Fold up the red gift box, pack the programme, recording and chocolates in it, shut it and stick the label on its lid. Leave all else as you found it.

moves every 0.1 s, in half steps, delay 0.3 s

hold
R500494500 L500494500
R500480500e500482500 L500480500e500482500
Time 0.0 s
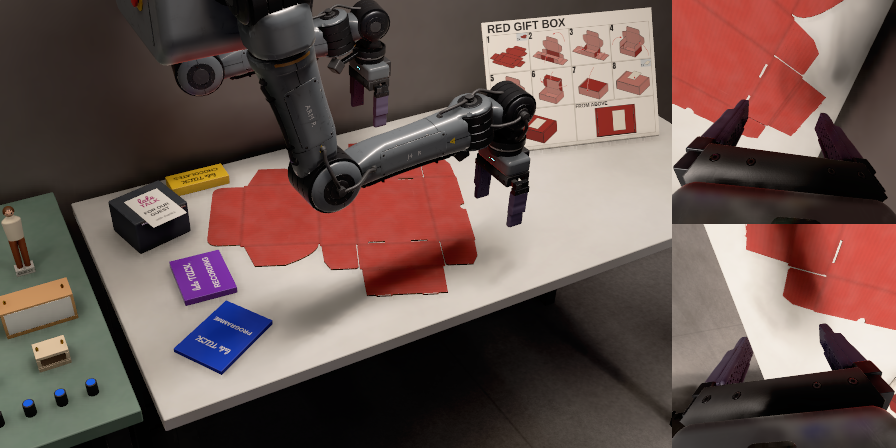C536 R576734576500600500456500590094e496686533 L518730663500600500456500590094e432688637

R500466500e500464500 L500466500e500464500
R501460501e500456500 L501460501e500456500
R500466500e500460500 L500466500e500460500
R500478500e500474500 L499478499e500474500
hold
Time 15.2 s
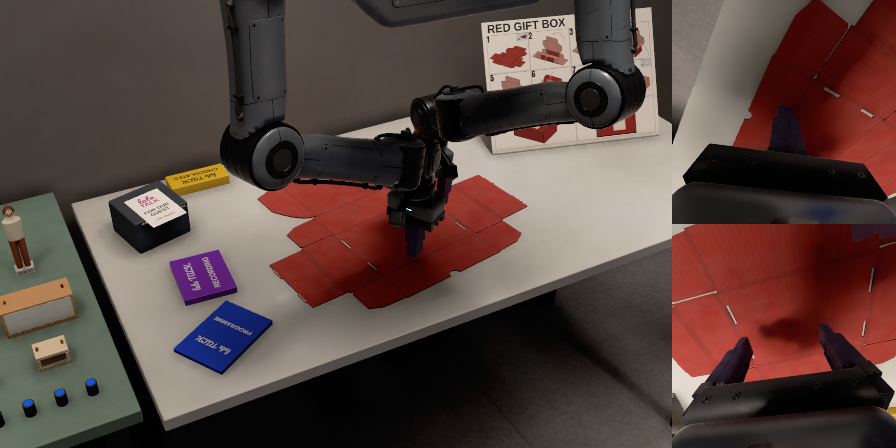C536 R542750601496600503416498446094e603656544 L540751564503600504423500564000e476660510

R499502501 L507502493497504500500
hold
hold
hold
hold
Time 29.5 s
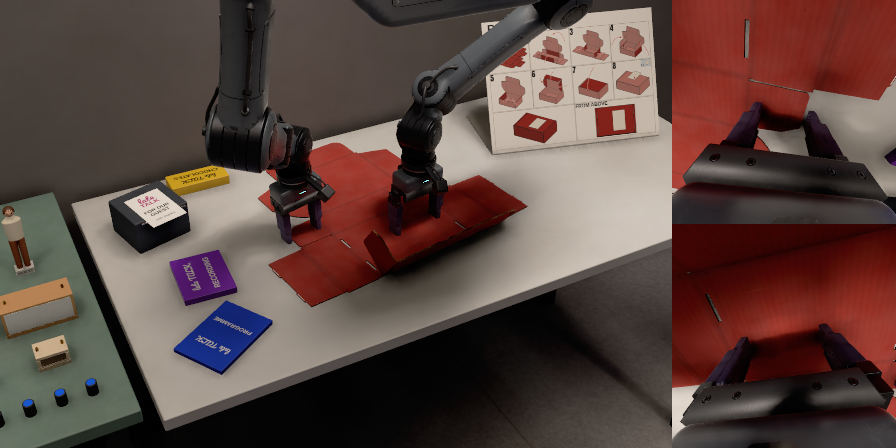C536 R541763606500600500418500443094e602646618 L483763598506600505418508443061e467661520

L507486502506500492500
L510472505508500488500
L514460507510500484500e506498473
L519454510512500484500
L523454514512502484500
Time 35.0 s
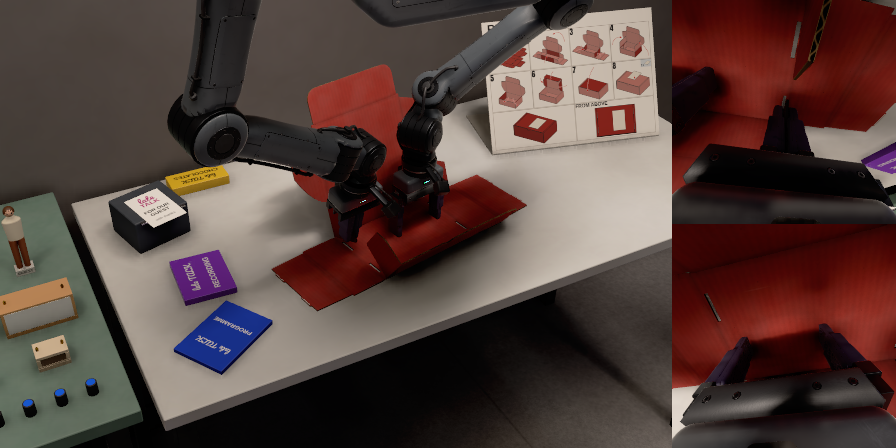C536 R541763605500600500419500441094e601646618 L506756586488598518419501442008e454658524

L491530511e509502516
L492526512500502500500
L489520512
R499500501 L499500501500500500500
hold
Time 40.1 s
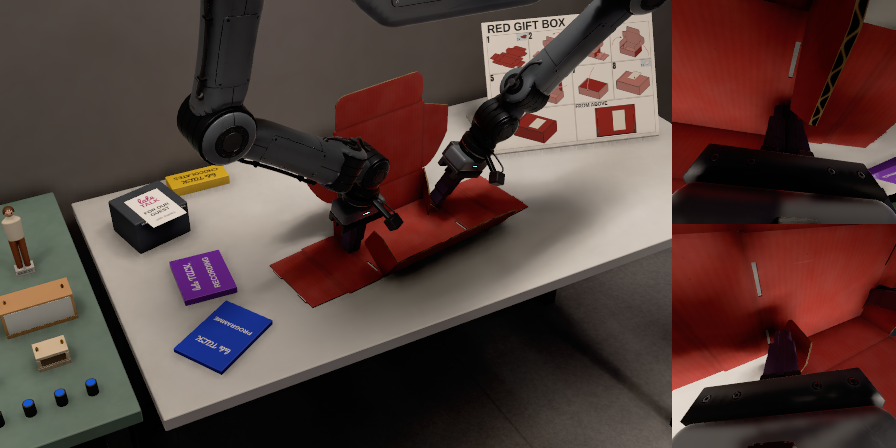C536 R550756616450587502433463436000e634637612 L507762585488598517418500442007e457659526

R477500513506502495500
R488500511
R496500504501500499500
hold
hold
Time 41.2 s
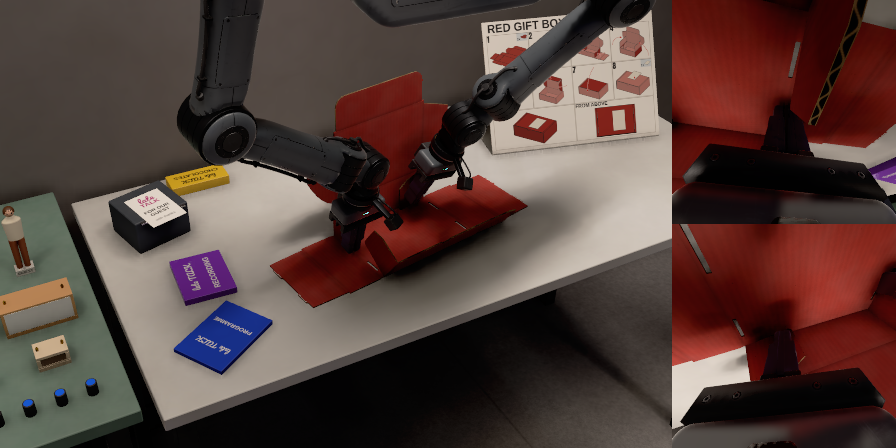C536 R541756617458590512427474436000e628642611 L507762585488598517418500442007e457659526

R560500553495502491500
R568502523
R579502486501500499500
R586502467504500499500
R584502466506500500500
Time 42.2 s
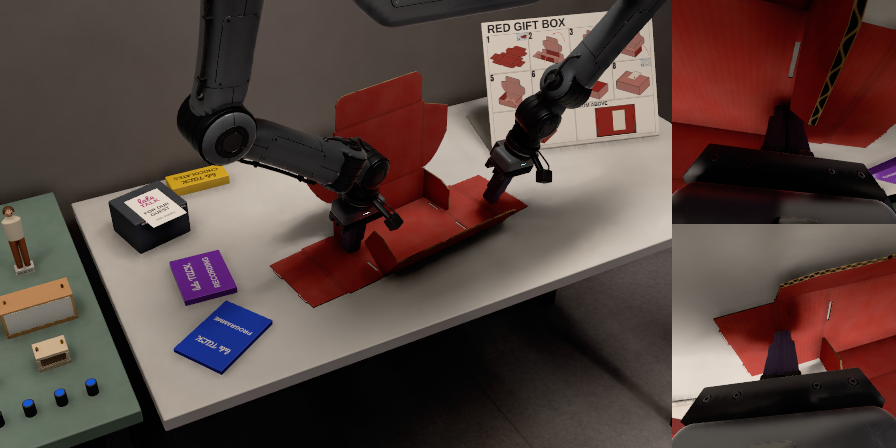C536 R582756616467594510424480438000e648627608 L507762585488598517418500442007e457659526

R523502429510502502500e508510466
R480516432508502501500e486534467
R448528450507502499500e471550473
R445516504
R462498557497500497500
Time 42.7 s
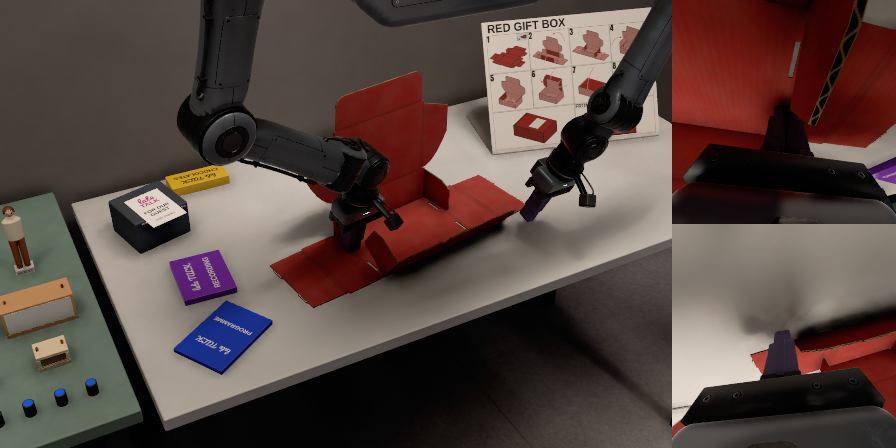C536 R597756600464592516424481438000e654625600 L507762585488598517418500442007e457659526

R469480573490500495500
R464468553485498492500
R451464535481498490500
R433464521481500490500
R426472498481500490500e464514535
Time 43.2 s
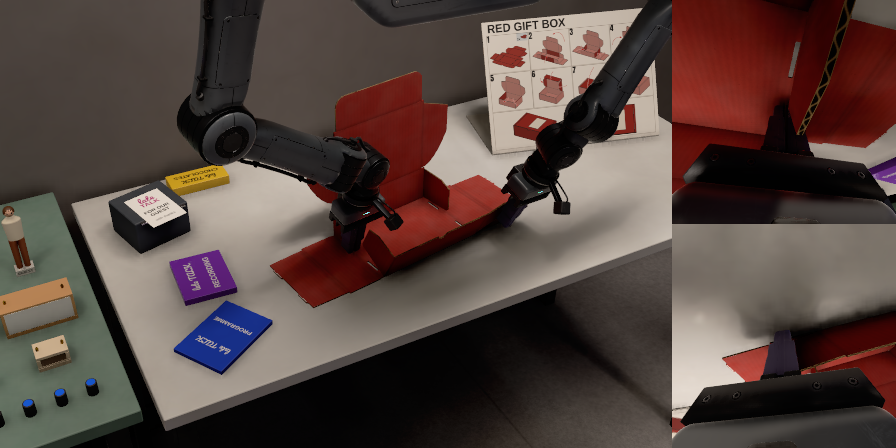C536 R584758603466593517423483438000e649630601 L507762585488598517419500442007e457659526

R426484477479500489500
R434496462479500489500
R445508447481498490500
R464518438483498493500
R483526438488500495500
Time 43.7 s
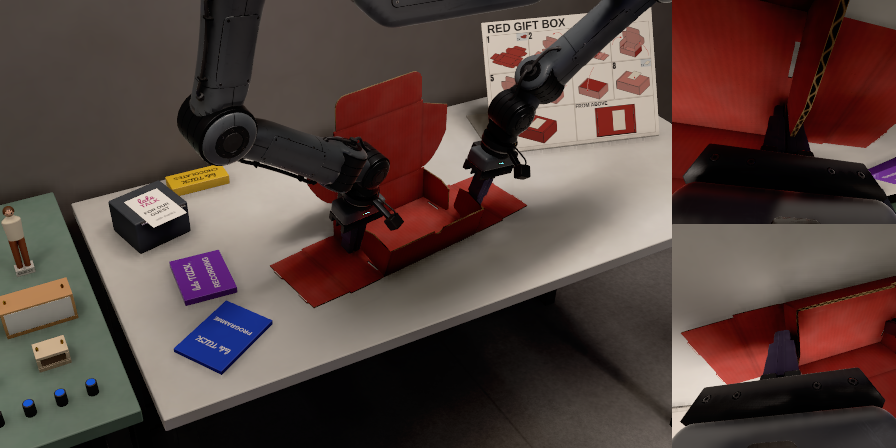C536 R567751605476597499422480441000e642631611 L507762585488598517419500442007e457659526

R497524452493500498500
R502518469
R505510488
R503504495
hold
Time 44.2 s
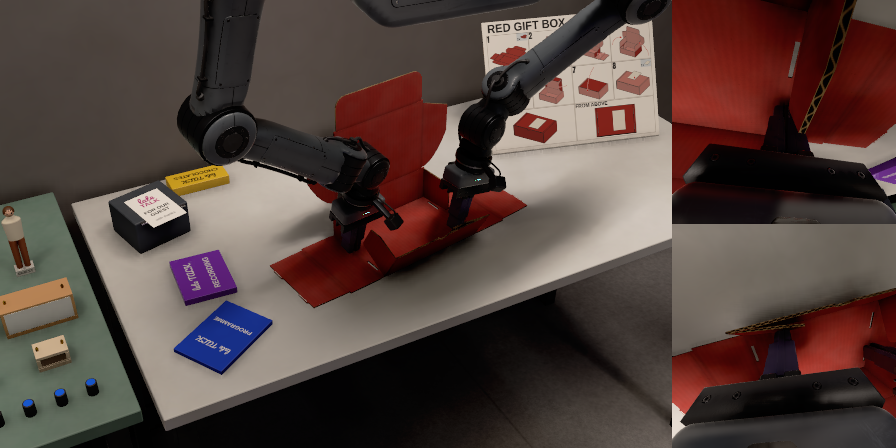C536 R559755591481597487421477443000e633640608 L507762585488598517419500442007e457659526

hold
hold
R507476526514502504500e521480508
R514450552529502506500
R535442552535502504500
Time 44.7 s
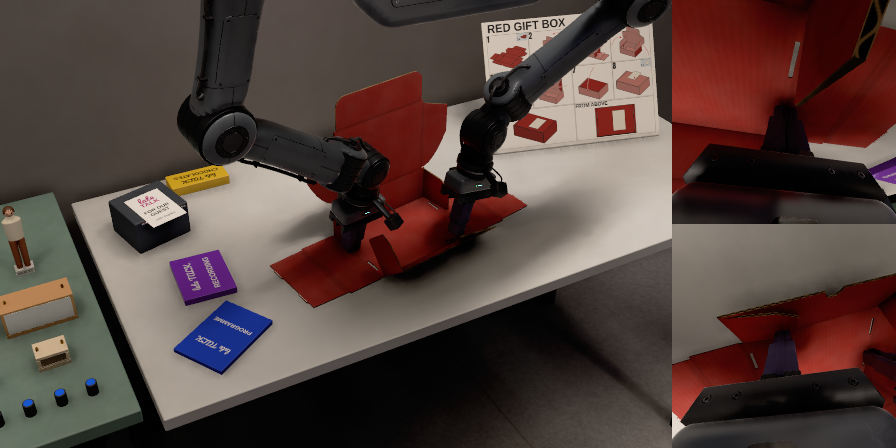C536 R559757589481597487421477443000e633641607 L507762585488598517419500442007e457659526

R542444538535502504540
R514448552537504505540
R479458570535504506540
R483480553534504508540
R510504523532506509540e490520485
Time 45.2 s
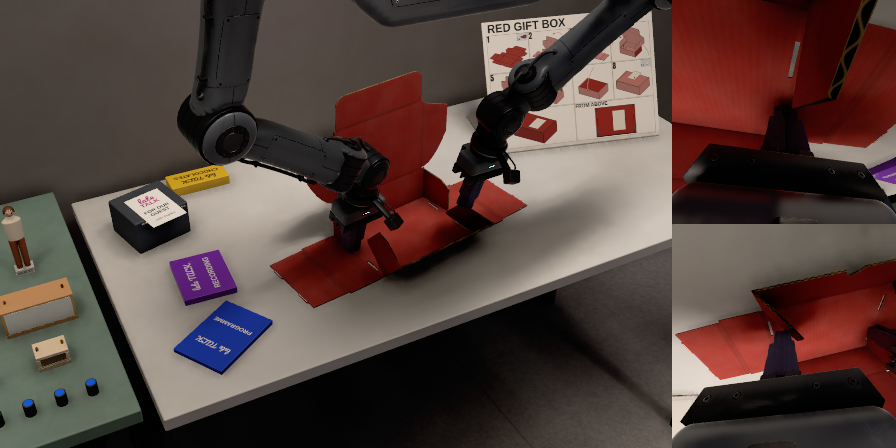C536 R565745599477597511421488440000e644632608 L507762585488598517419500442007e457659526

R527542495522504507534e480532478
R524574482512500505505e471542470
R519588476e464546468
R510582481e461542473
R491548508
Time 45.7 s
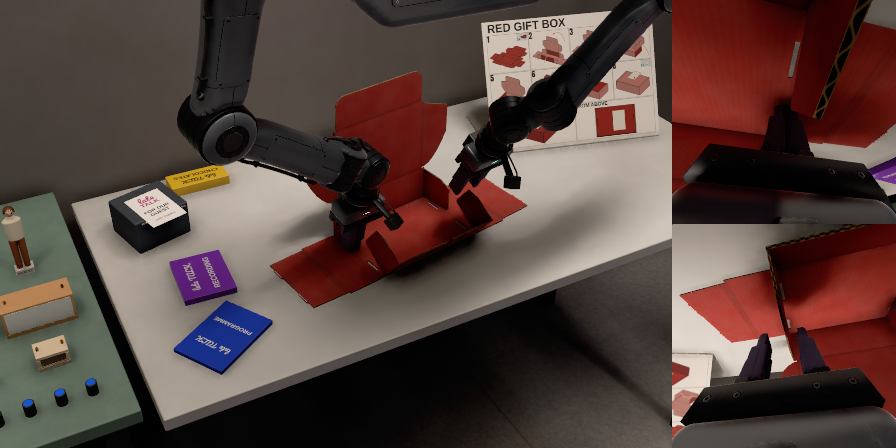C536 R565743608472588538419499442045e642635605 L507762585488598517419500442007e457659526

R474512534
R464500550
R464504547
R468514542
R472520532
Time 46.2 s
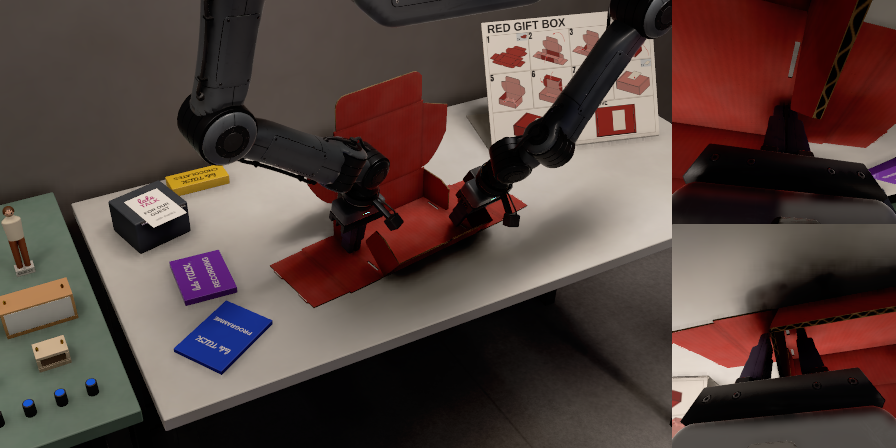C536 R564759608471587540419500442036e634643601 L507762585488598517419500442007e457659526

R486516518
hold
R494508505501500501471
hold
hold
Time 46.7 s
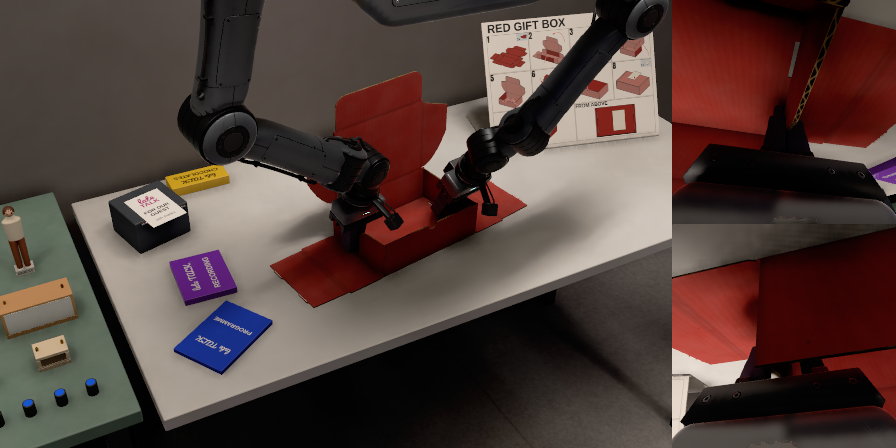C536 R557761617472588539419500442036e629645603 L507762585488598517419500442007e457659526

hold
R496510504
hold
R496510501501500501500
hold
R496512501500500503497
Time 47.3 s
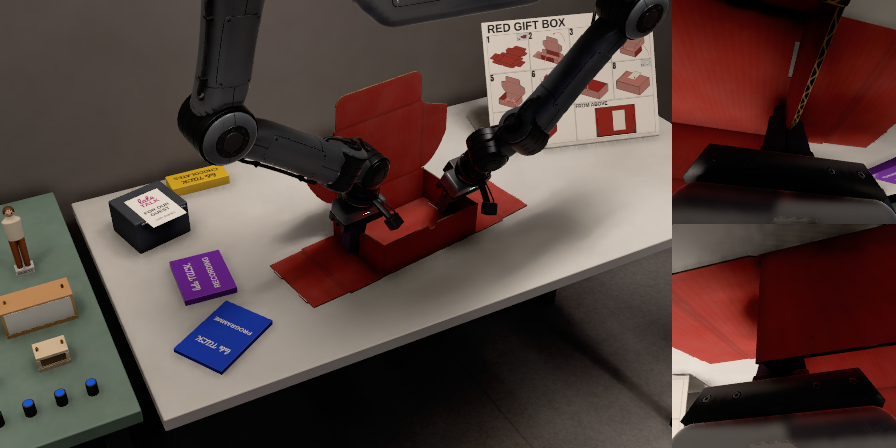C536 R557761618472587539419500442008e629645603 L507762585488598517419500442007e457659526

R496514501
R496516501e486508502 L497516500500500500500
hold
hold
hold
hold
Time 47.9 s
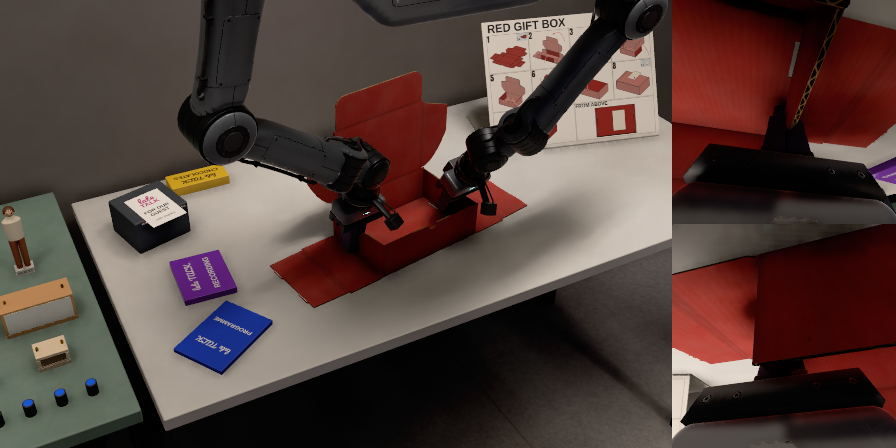C536 R557761618472587540418500442007e629645604 L507762585488598517419500442007e457659526

L497506503500500500500
L497496505500500500523
hold
L498496504
R497516500
hold
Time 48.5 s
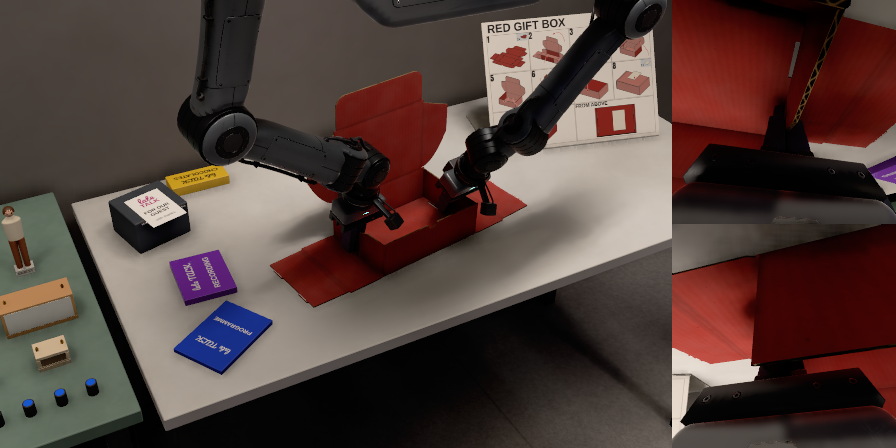C536 R556761618472587540418500442007e629645604 L507762586487598517419500442007e457659526

hold
L500498500
L515486505505498503500
L530474513509498508500
L534476521511500509500
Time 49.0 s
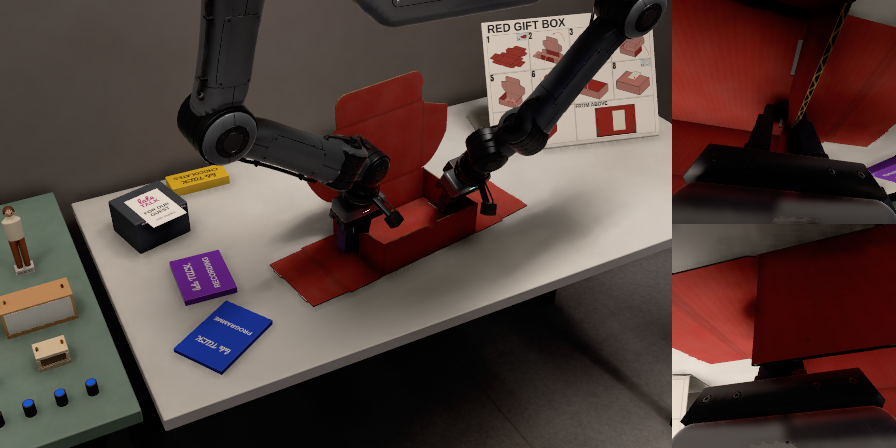C536 R556761618472587540418500442007e629645604 L507761586487598517419500442030e457659526

L531484529514500509500
L527490537514500509500
L521494545511500509500
L511498546508500506500
L502500541505500503500
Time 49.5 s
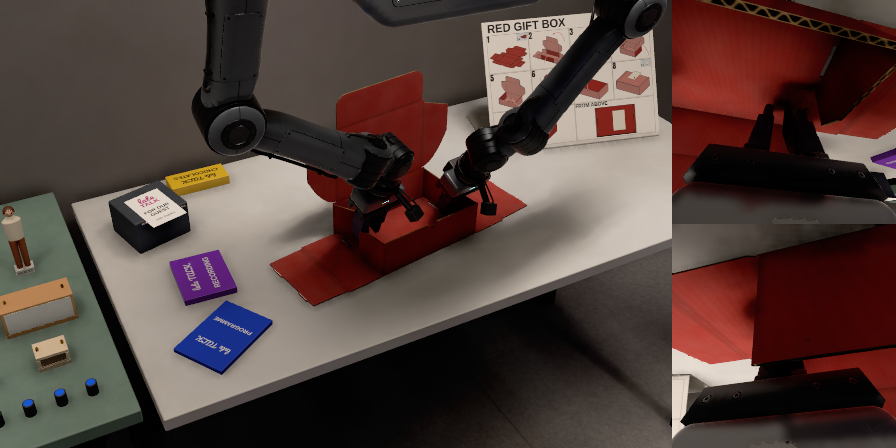C536 R556761618472587539418500442007e629645604 L515756592481594527419500441030e460659534

L497500530
L495500518
L494500508
hold
hold
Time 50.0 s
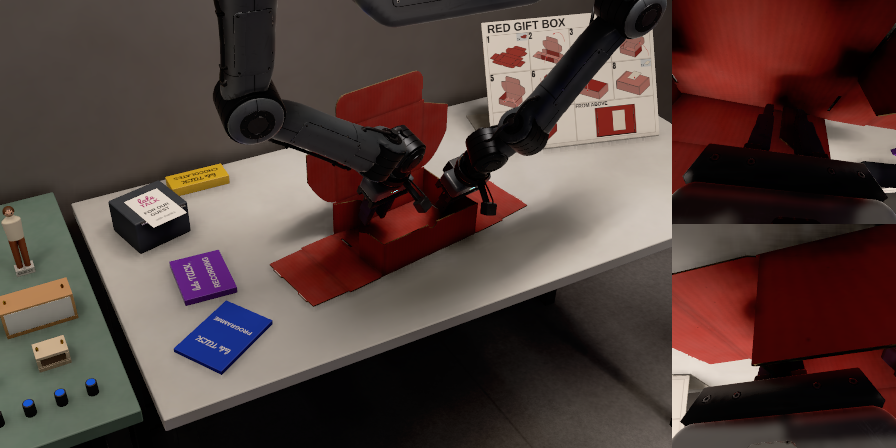C536 R556761618472587540418500442007e629645604 L518756603477592532419500441030e467659542

hold
hold
L497502500
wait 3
L493494468496502498500e474500488
L487486437490502495500
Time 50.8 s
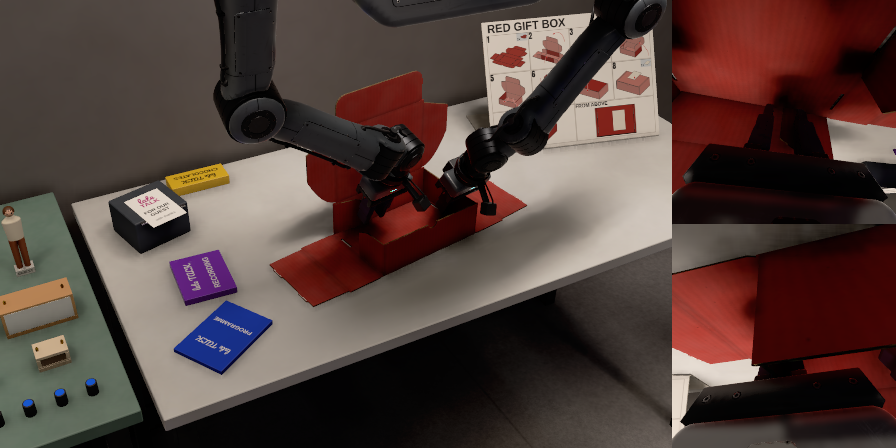C536 R556761618472587540418500442007e628645604 L517756603477592532419500441030e467659542

L472478432485502489500
L465468443482500486500
L464452444480500486500
L465446440480500486470
L447468434480500486500
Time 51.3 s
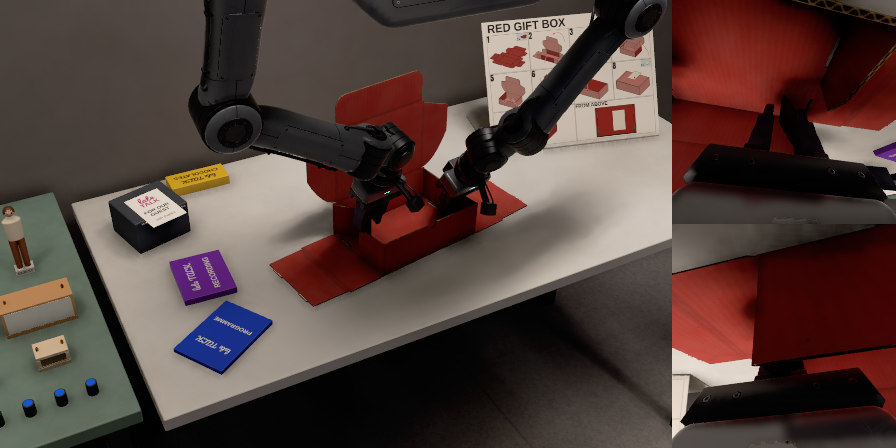C536 R556761618472587540418500442007e629645604 L514752592483596524419500442030e459659535

L428498430481500487500
L418524431486500493500
L420540437492500497500e481474439
L421546441495500497500
L421546441496500498500
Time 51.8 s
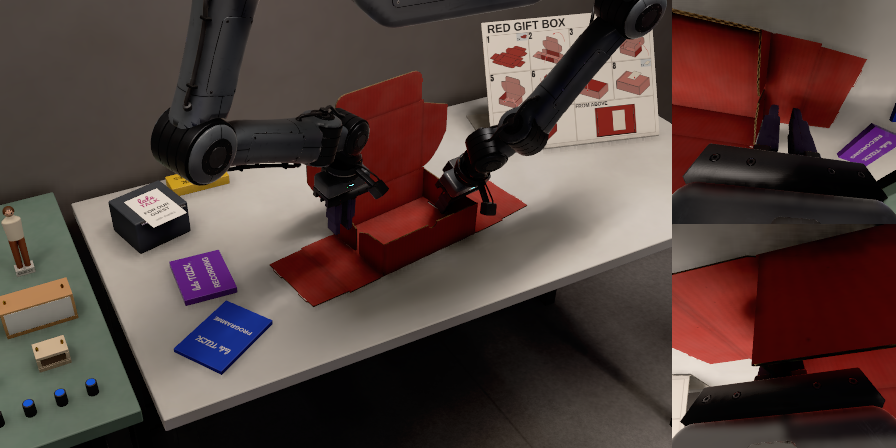C536 R556761618472587540418500442007e629645604 L500744574496600506419500442010e451655507

L423546440495500497500
L428544443
L457536466499500499500
L486526491
L501520504
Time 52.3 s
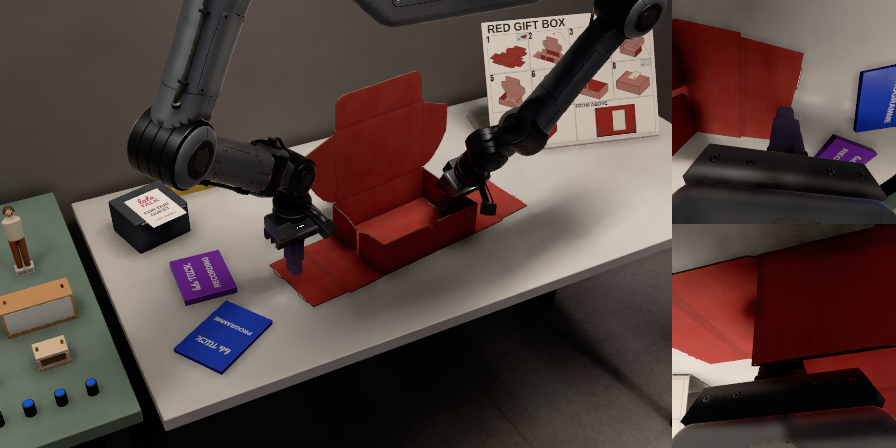C536 R556761618472587540418500442007e629645604 L478757558499600501419500442000e446649493

L503516503
L503510503
L504506502
L508502506
L515502511
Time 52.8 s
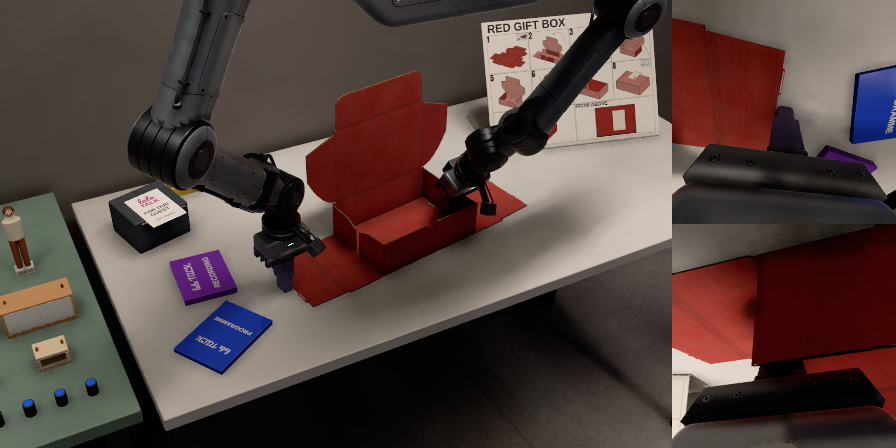C536 R556761618472587540418500442007e628645604 L476763556500600501418500442000e446649494

L516502512
hold
L514496509505500493500
L515490511506500489500
L516478512512500484500e485486484
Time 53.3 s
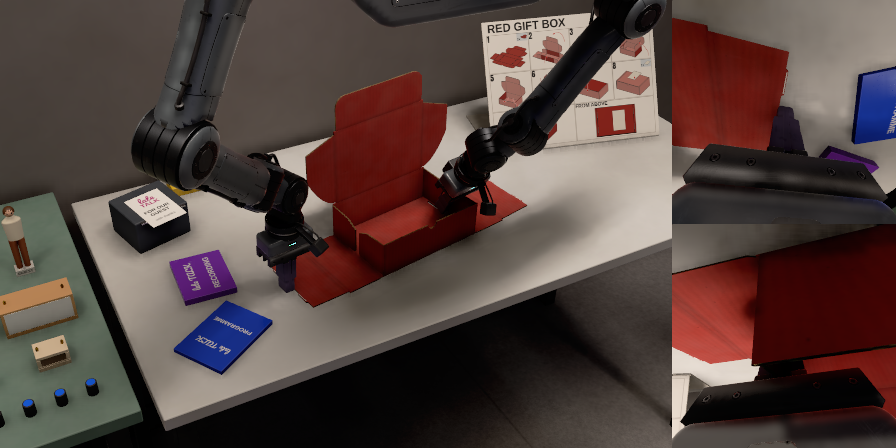C536 R556761618472587540418500442007e629645604 L477764556498600500418498442000e448650495

L519466513517500477500
L525460516517500474500
L527458519517500477500
L534458523514500480500
L538462528513500481500
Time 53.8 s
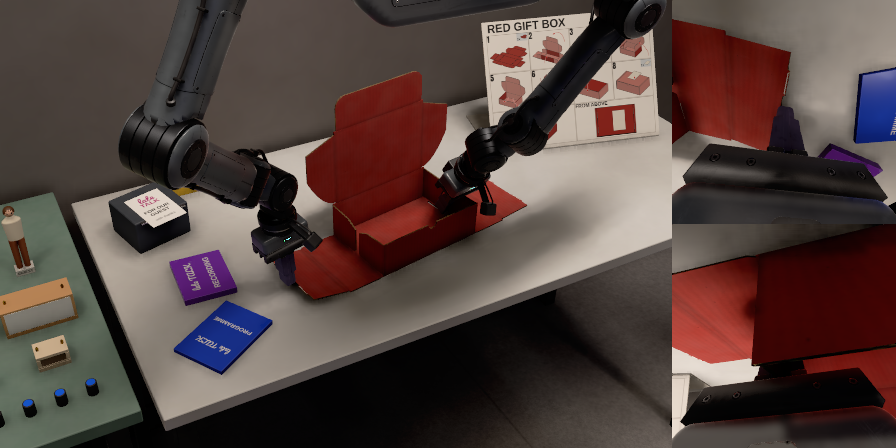C536 R556761618472587540418500442007e629645604 L478758557510599508419512442000e445647491

L542470530512500484500
L530478522511500485500
L496492496513500481500
L462510472516500478500
L448538463516500478500
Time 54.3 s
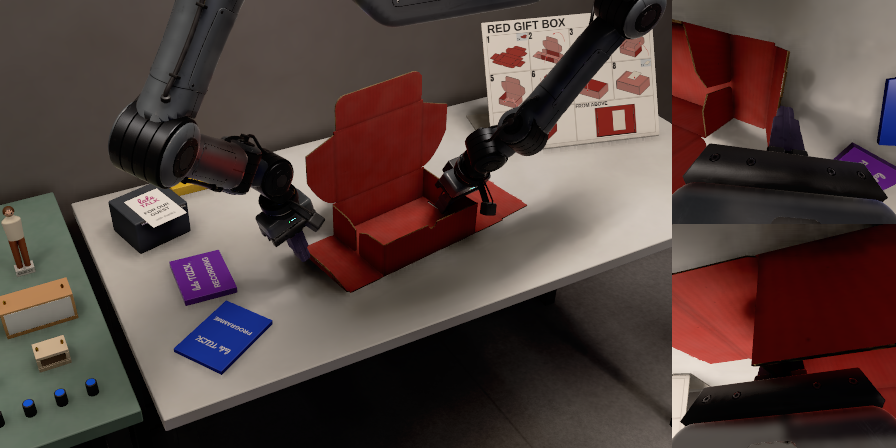C536 R556761618472587540418500442007e628645604 L486749563525595519423531445000e442643487

L454560469516500478500
L474560486512500484500
L493546495508500491500
L501526501
hold
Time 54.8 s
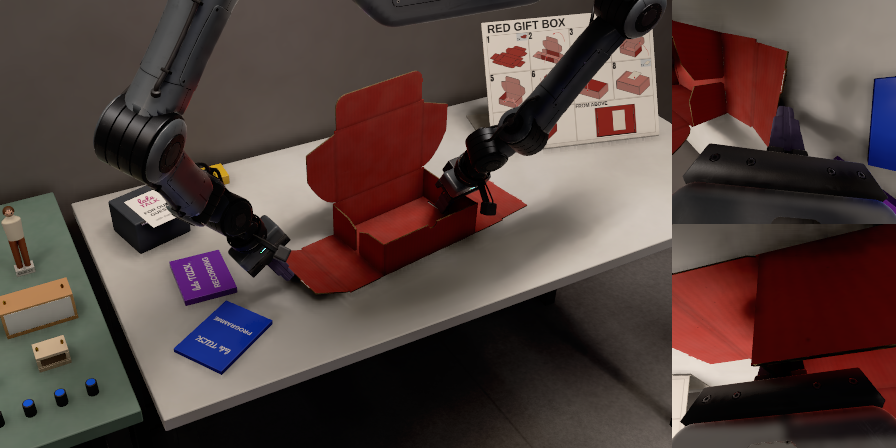C536 R556761618472587540418500442007e629645604 L476758556543585531431553451000e438640485

hold
L516488510506500489500
L535476522516498478500
L539468527516498478500
L537468526513500481500
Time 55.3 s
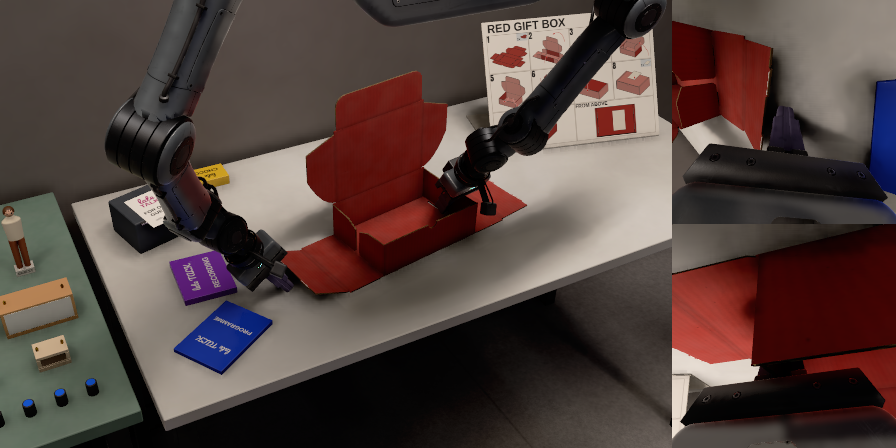C536 R556761618472587540418500442007e628645604 L477762557546582534433557452000e441644489

L532482525509500486500
L529500520506500492500
L530520522505500493500
L530536522
L518514511
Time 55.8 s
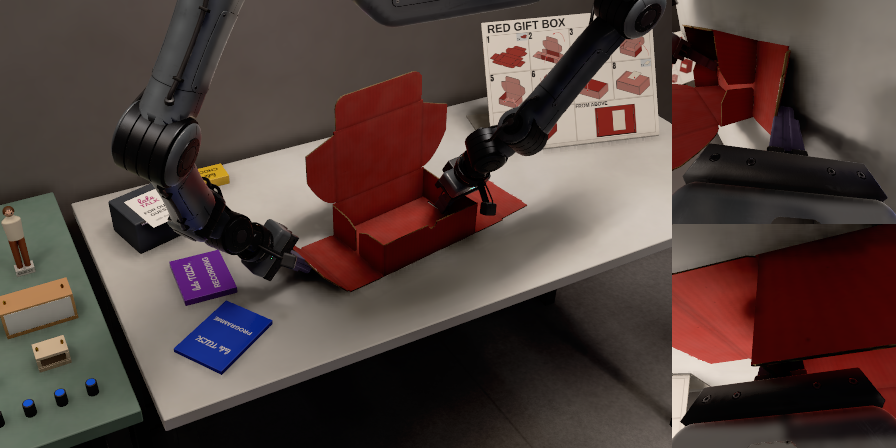C536 R556761618472587540418500442007e628645604 L487756563558569543444572459000e442645490

L514480509501500501540
L522466516501500501540
L526466517501500499540
L520478514501500499540
L509492508500500500540
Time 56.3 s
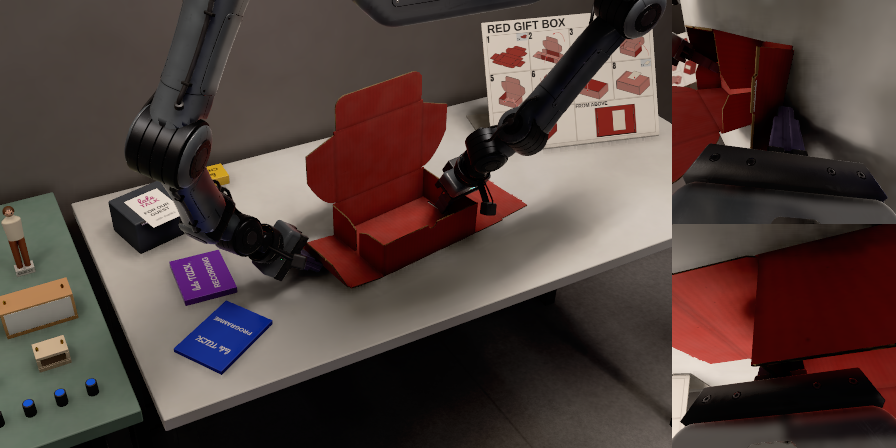C536 R556761618472587540418500442007e629645604 L491757566559567544445574461000e445648493

L505500503500500500540
L503502503500500500540
L501502501500500500535
hold
L500502500
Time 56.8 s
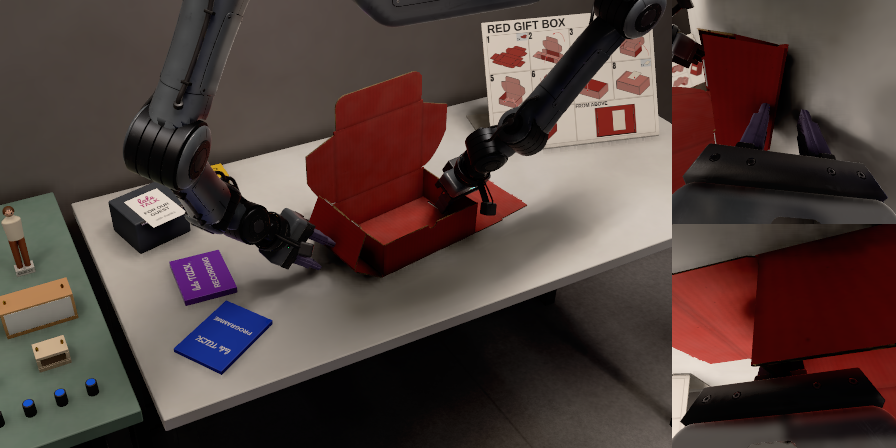C536 R556761618472587540418500442007e628645604 L494753568560567544446574461048e446647491

L503502503
L516496512e501504504
L531492523
L538492528
L541492528497500503490
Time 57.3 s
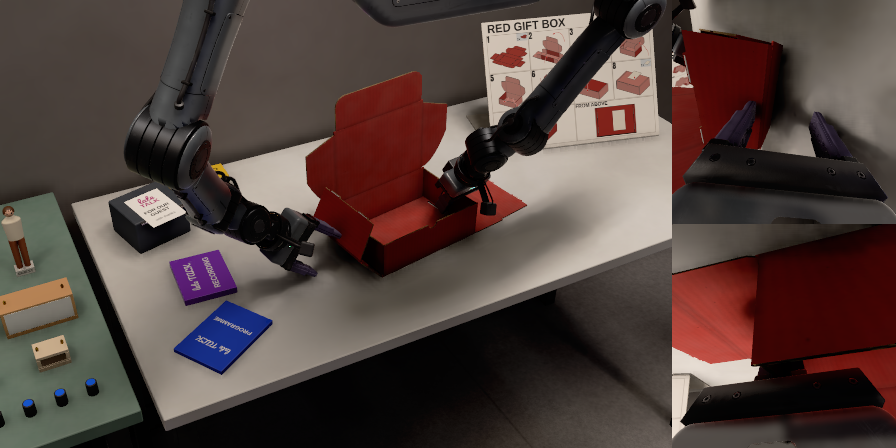C536 R556761618472587540418500442007e628645604 L495752569560566544446575461076e446647491

L538482528
L530472522
L516480512
L504492502
hold
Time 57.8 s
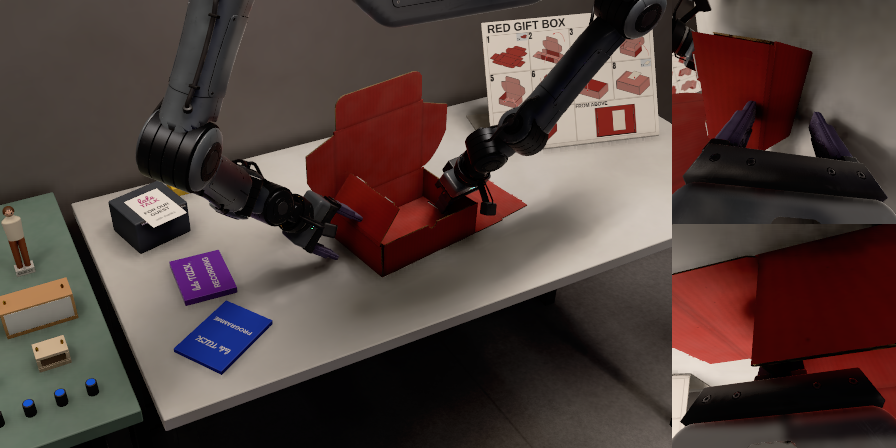C536 R556761618472587540418500442007e628645604 L506747577560567544446575461075e449650493

hold
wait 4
L500502497
hold
hold
hold
